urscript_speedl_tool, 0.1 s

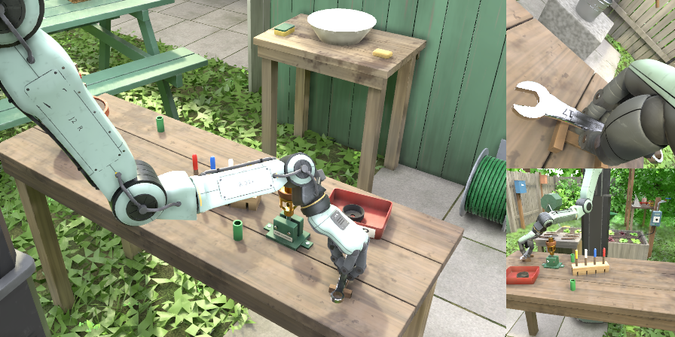R 197 876 882, 0 100 -7, 84 -4 -55, 0, tips 21 54 147, 31 66 150, 8 61 149, -14 52 67. Camera 911, -1 56 83, 100 1 0

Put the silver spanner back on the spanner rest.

speedl(in_tool([0.001, 0.008, 0.043, 0.00, -0.09, -0.09]), a=5)
rq_move(255)
set_thumb([0.000, 0.000, 0.000])
set_index([0.000, 0.000, 0.000])
set_middle([0.000, 0.000, 0.000])
set_ring([0.000, 0.000, 0.000])
